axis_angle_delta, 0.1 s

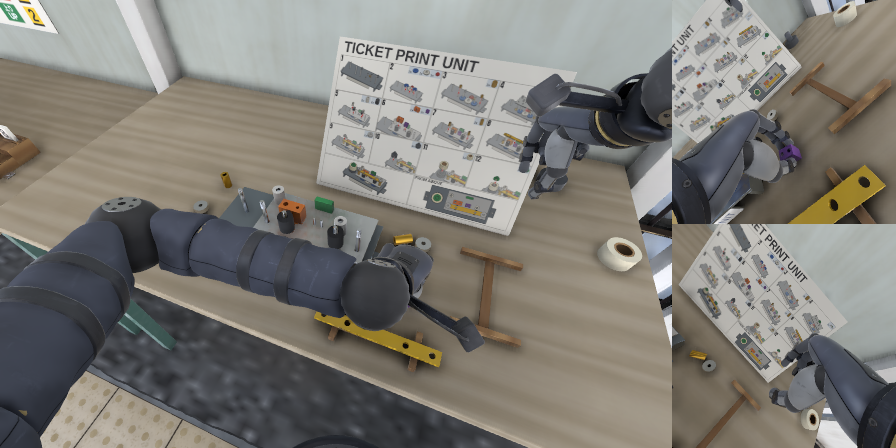R 489 -290 1053, 0 0 -100, 100 -9 0, 24, tips 15 20 124, 15 74 126, 7 44 74, -10 40 66, -21 39 60. L 398 -128 877, 9 -5 -99, -85 52 -10, 16, tips 15 -30 125, 24 -61 126, 6 -62 125, -10 -40 66, -21 -39 60. Base. Head 0 50. Camera 139 -12 1374, 64 1 -77, 0 -100 -1

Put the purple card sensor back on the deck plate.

right position: 0.0 0.0 0.0; gripper: 2.4; thumb: 0.0 0.0 0.0; index: 0.0 0.0 0.0; middle: 0.0 0.0 0.0; ring: 0.0 0.0 0.0; little: 0.0 0.0 0.0
left position: 0.0 0.0 0.0; gripper: 0.0; thumb: 0.0 0.0 -0.1; index: 0.0 0.1 0.0; middle: 0.0 0.5 0.0; ring: 0.0 0.0 0.0; little: 0.0 0.0 0.0
base: 0.0 0.0 0.0
